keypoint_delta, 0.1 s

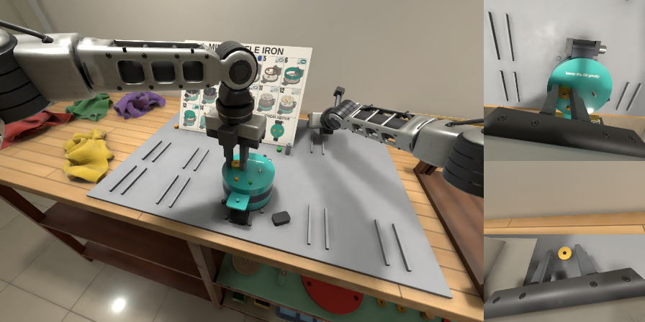R 277 378 625, 1 62 79, 100 0 -2, 40. L -12 299 325, 0 100 0, 91 0 -40, 23. Base. Head 1 42. Camera 404, 0 67 74, 100 0 0

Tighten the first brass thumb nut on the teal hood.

R500500500 L500500500486500488514500512 B500500500
